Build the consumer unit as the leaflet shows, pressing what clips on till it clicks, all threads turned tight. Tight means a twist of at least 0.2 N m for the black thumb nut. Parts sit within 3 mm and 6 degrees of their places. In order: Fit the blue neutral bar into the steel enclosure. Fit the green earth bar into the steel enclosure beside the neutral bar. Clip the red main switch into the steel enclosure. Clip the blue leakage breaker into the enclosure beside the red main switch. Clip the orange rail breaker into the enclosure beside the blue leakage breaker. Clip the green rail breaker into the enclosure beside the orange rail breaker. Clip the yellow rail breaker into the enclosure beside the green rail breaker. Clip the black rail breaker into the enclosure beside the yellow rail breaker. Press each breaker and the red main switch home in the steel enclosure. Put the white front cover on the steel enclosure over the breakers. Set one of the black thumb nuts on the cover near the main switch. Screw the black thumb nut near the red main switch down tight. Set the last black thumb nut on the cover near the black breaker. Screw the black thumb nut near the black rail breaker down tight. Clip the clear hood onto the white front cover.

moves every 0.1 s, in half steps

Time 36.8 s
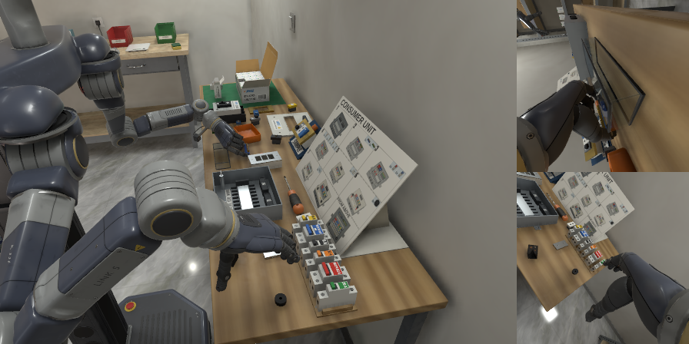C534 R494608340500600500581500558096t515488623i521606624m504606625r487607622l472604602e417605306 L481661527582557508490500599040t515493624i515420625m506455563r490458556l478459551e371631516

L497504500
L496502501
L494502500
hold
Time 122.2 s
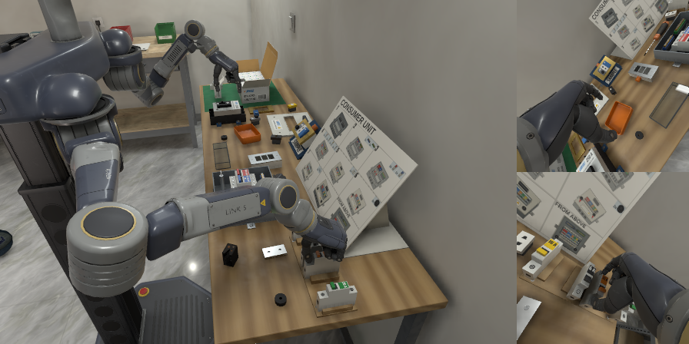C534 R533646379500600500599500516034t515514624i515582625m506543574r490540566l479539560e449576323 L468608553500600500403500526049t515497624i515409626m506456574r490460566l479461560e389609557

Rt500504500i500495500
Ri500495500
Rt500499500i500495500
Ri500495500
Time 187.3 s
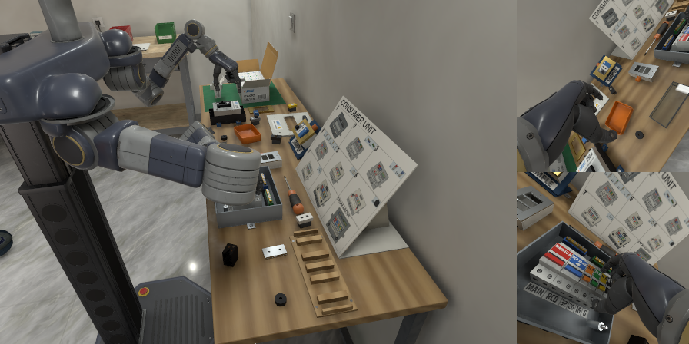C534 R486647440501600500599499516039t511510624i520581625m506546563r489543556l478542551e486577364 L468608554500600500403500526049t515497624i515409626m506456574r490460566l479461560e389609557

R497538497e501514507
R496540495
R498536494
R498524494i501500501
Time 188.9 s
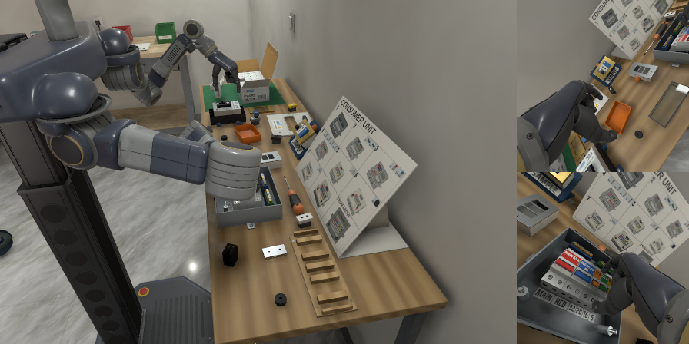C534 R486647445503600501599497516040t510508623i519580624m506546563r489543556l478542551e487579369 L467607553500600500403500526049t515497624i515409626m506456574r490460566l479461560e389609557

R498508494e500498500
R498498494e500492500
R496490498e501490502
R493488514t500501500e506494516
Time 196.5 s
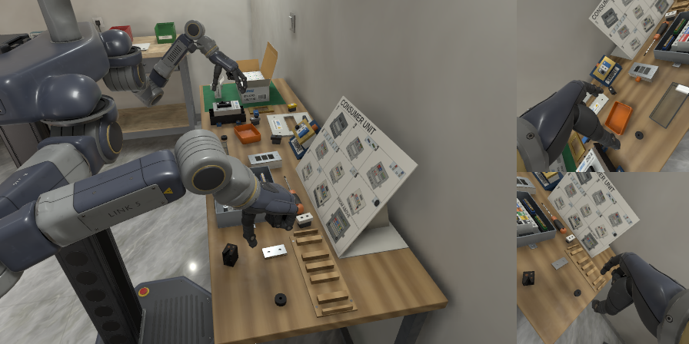C534 R502608360500600501583499555038t511509624i520579624m506546563r489543556l478542551e411573315 L468607553500600500403500526096t515512623i523395625m506394626r490460566l479461560e389609557

R505490456497494500500
R502496477
R499498493500498500500
hold
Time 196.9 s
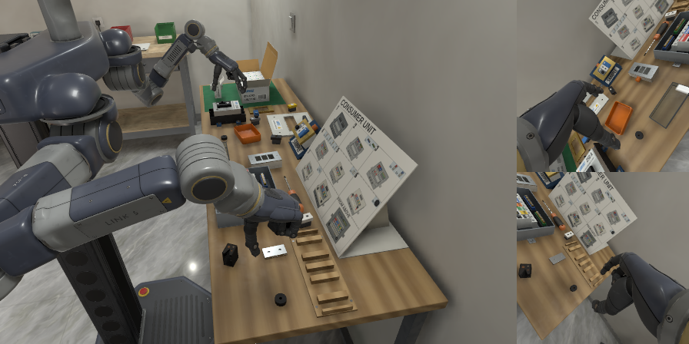C534 R502607356500600501582499558038t511509624i520579624m506546563r489543556l478542551e411574315 L468608553500600500403500526096t515512623i523395625m506394626r490460566l479461560e388609557

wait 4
R498500501
hold
hold
hold
B504502500
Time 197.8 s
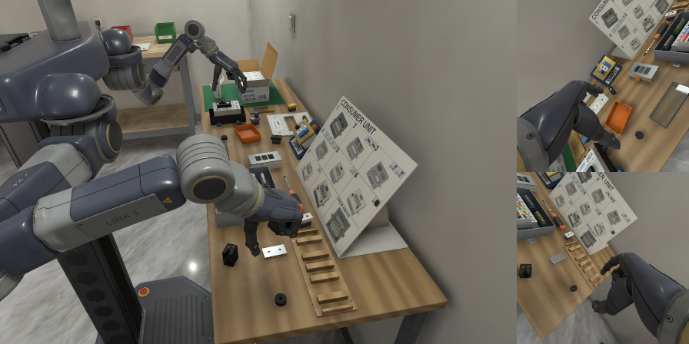C534 R502608356500600501582500558038t511509624i520579624m506546563r489543556l478542551e411574315 L468608553500600500403500526096t515512623i523395625m506394626r490460566l479461560e389609557

B514509499
B526517498
B534523497
R509500513 B534522498
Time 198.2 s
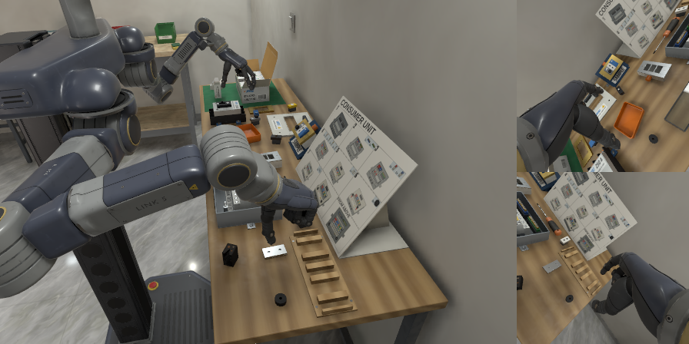C534 R512608365500600501582499557038t511509624i520579624m506546563r489543556l478542551e419574323 L479607562500600500404500527096t515512623i523395625m506394626r490460566l479461560e398609565

B525516499
B511507499
hold
hold
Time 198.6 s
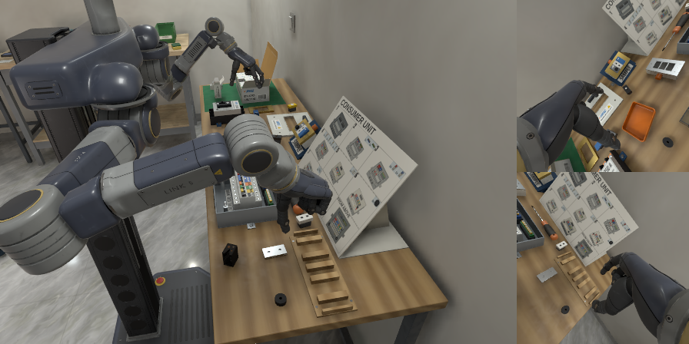C534 R516607368500600500582500557038t511509624i520579624m506546563r489543556l478542551e424574328 L483607566500600500404500527096t515512623i523395625m506394626r490460566l479461560e404609571

hold
hold
R511502509498500501500
hold
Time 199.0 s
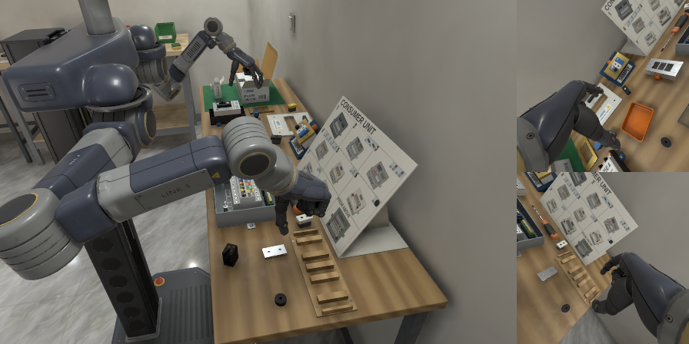C534 R516608369500600500582500557038t511509624i520579624m506546563r489543556l478542551e424574328 L484608566500600500404500527096t515512623i523395625m506394626r490460566l479461560e404609570

hold
hold
hold
L518508508500496500500t500492502i500505501m500504500
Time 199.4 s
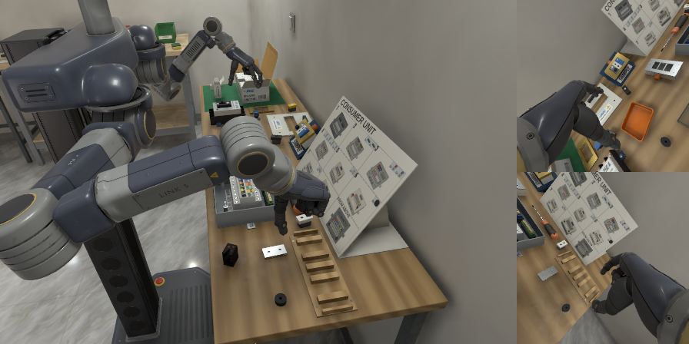C534 R515607368500600500582500557038t511509624i520579624m506546563r489543556l478542551e424574328 L483608566500600500404500527096t515512623i523396625m506394626r490460566l479461560e404609570

L541518517500492500500t500484502i500512501m500511500
L559528522500486500500t500485501m500511500
L570532529500482500500t500490500i500507499m500511500
L577534534500482500500t500493499i500508499m500511500
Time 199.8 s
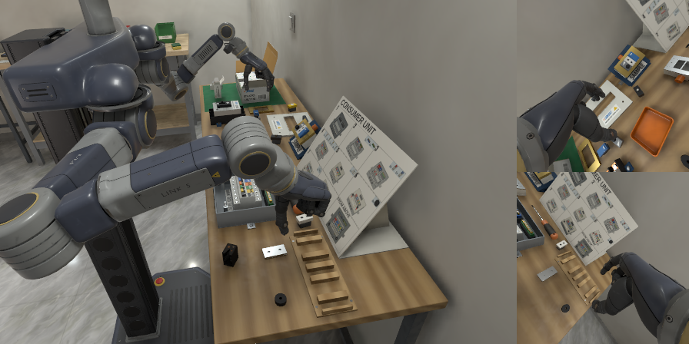C534 R516608368500600500582500557038t511509624i520579624m506546563r489543556l478542551e424574328 L498614572499600499401500516071t515495625i523409626m506408626r490460566l479461560e411609571

L584536535502480499500t500497500i500503500m500505500e548492503
L587540536502480499500t500497500i500503500m500505500e548490503
L587540538502480499500t500498500m500501500e552490499
L585540537502480499500t500491500i500504500m500504499r500500498l500499498e557490495
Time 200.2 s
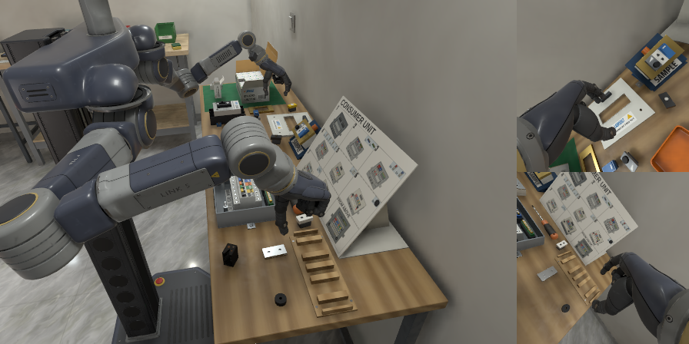C534 R516608368500600500582500557038t511509624i520579624m506546563r489543556l478542551e424574328 L517623580499600500400499501062t515491625i523413626m506414626r490460566l479461560e422607571

L584542533502480499500t500500499i500499500m500501500r499500500l500499500e557490493
L577554531500482497500t500492499i500504499m500506499r500500499l500500499e553496488
L568566526500486497500t500504500i500501500m501500500r500500501l500500501
L553574518502492499500
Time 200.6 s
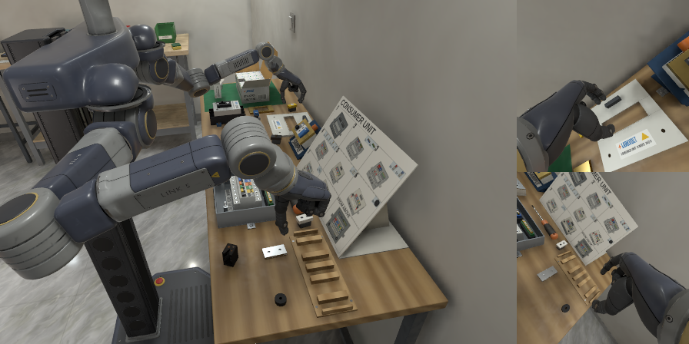C534 R516608368500600500582500557038t511509624i520579624m506546563r489543556l478542551e424574328 L533636586499600499401499490056t515487624i523416625m506417625r490460566l478461559e434606569

L538572510502496499500
L524558506m500499500
L514542504
L506522500
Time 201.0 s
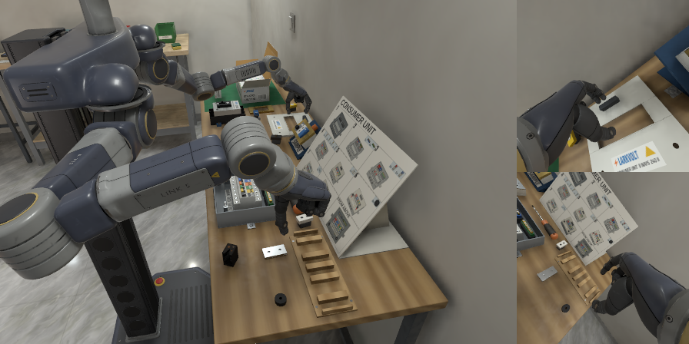C534 R516608368500600500582500557038t511509624i520579624m506546563r489543556l478542551e424574328 L538648587499600500401499488060t515491624i523415626m507416625r490460566l478461560e439608565

L500506500
hold
hold
hold
L510512502
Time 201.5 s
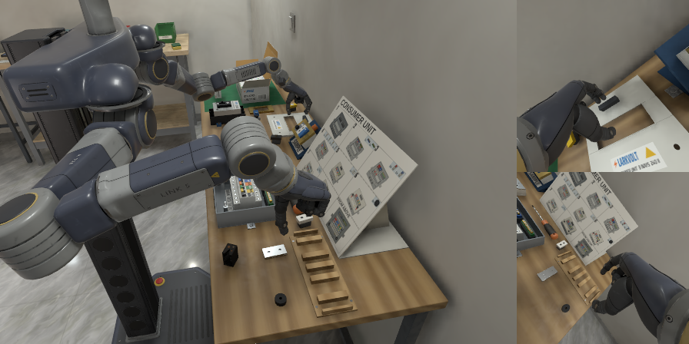C534 R516608368500600500582500557038t511509624i520579624m506546563r489543556l478542551e424574328 L539648587500600500401500488060t515491624i523415626m507416625r490460566l478461560e439609565

L521524503502500499500
L520530501
L510530502
L501528502
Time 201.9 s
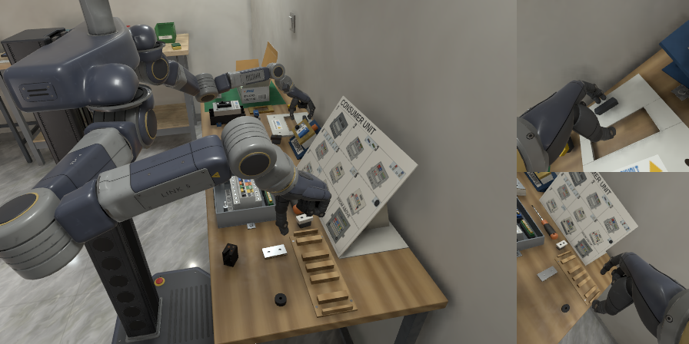C534 R516608368500600500582500557038t511509624i520579624m506546563r489543556l478542551e424574328 L543655588500600500401500488060t515491624i523415626m507416625r490460566l478461560e443609563

L494522500
L490512498
L485504498
L483500499e482502507
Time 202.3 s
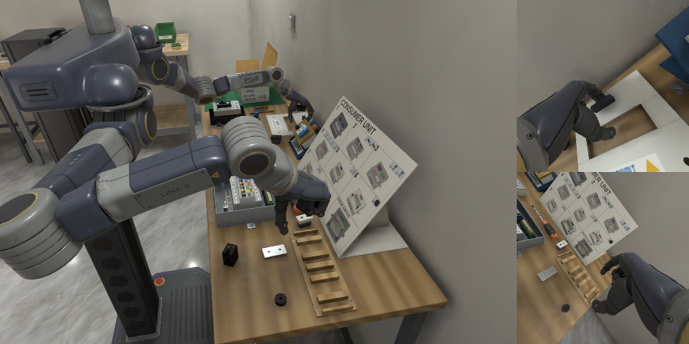C534 R516608368500600500582500557038t511509624i520579624m506546563r489543556l478542551e424574328 L541658587500600500401500488061t515491624i523415626m507415625r490460566l478461560e441611562

L483500499e484502506
L487498501
hold
hold
L499498498
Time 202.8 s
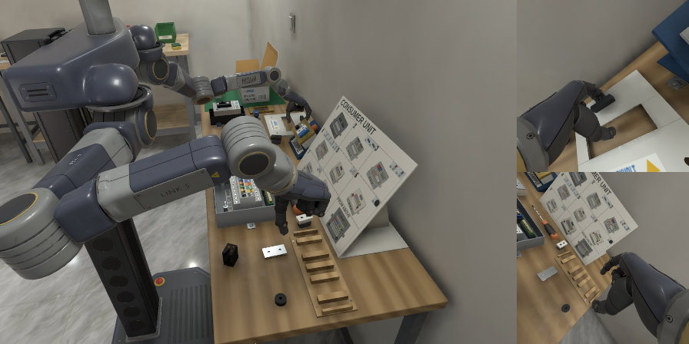C534 R516608368500600500582500557038t511509624i520579624m506546563r489543556l478542551e424574328 L539658587500600500401500488060t515491624i523415626m507415625r490460566l478461560e439612563

hold
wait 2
L503498500t500492500i500507500m500508500
L508498501500498500500t500488500i500511500m500512500
L510498499t500489500i500511500m500512500
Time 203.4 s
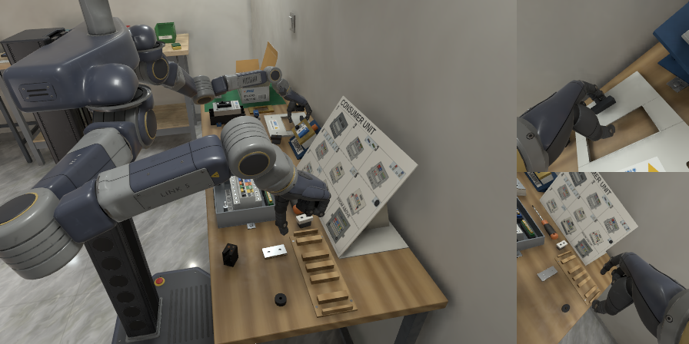C534 R516608368500600500582500557038t511509624i520579624m506546563r489543556l478542551e424574328 L540658587500600500401500488047t515484625i523422626m507422625r490460566l478461560e440611563

L508500501t500490500i500513500m500512500
L510498502t500491500i500506500m500505500
L510498502t500500499i500502499m500501499
L510500502t500492498i500504498m499503498r500500499l501500499
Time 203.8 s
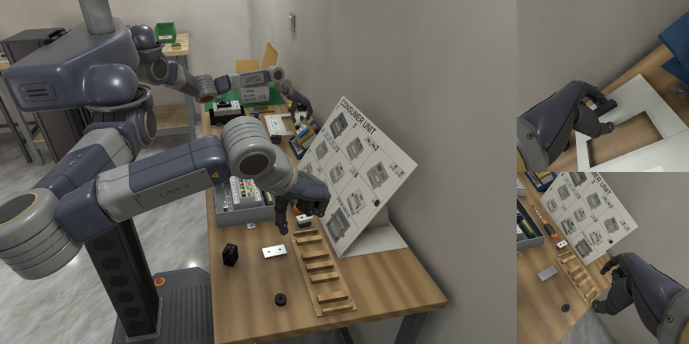C534 R516608368500600500582500557038t511509624i520579624m506546563r489543556l478542551e424574328 L542658588500600500401500488036t515481625i524429626m507429626r490460566l478461560e443610563

L508500501499500498500t501484496i499508498m499507497r500500497l501500497
L507498499t502478495i499510498m499509497
L506498500t502479495r500500497l501500497
Lt502478495i499511497m500510497r500500497
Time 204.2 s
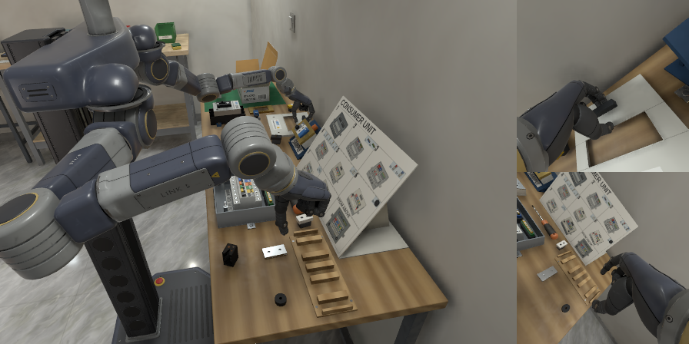C534 R516608368500600500582500557038t511509624i520579624m506546563r489543556l478542551e424574328 L544658588500600500401500488035t514480624i524431625m506430625r490460563l479461557e445609562

Lr500500497l500500498
Lr500500497l500500498
hold
Lt503478495i499510498r500499497l500499498
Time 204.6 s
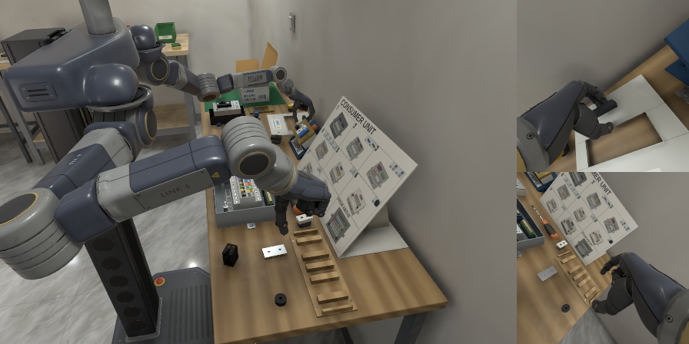C534 R516608368500600500582500557038t511509624i520579624m506546563r489543556l478542551e424574328 L545658588500600500401500488035t514481625i524431625m506430625r490460560l479461554e445608562

hold
hold
Lr499499498l500499498
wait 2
Lt502488498i499505499m500505499
Lt501500500i500501500m500501500r500500501l500501501
Lt500502500i500498500m500499500
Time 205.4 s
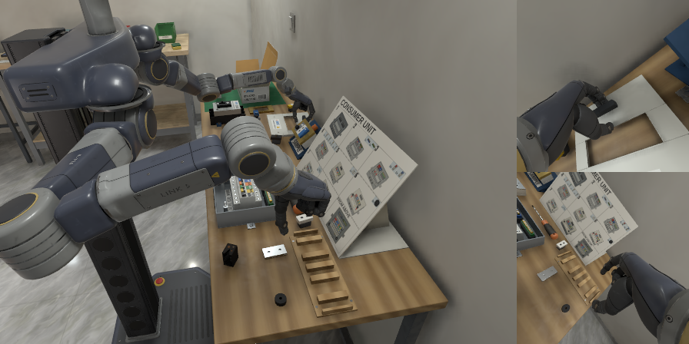C534 R516608368500600500582500557038t511509624i520579624m506546563r489543556l478542551e424574328 L545658588500600500401500488036t514482625i524431626m507430625r490458557l478459552e445609562

Lt500502500i500497500m500498500
Li500498500m500498500
hold
Lt500501500
hold
L497496500
L497490500
